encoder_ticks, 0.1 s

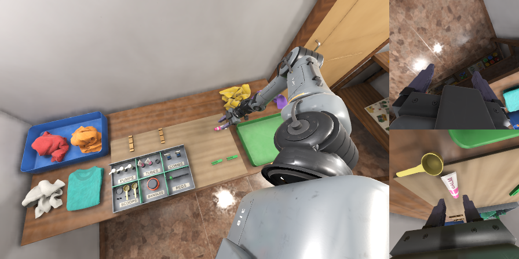R joints 34 79 -118 78 24 25 60, 251 -531 66, 44 41 -80, -68 73 0, 42. L joints -17 9 12 118 43 -107 39, 300 400 179, 0 0 -100, 100 0 0, 94. Torso joints 620. Base. Camera 190 -54 931, 21 -38 -90, -87 -48 0
2437,2945,710,2931,2325,2327,2728,42,1854,2147,2182,3389,2541,833,2491,94,620,0,0,2048

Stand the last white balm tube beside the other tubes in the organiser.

2433,2937,709,2920,2328,2332,2725,42,1855,2147,2182,3389,2541,832,2492,94,620,0,0,2048
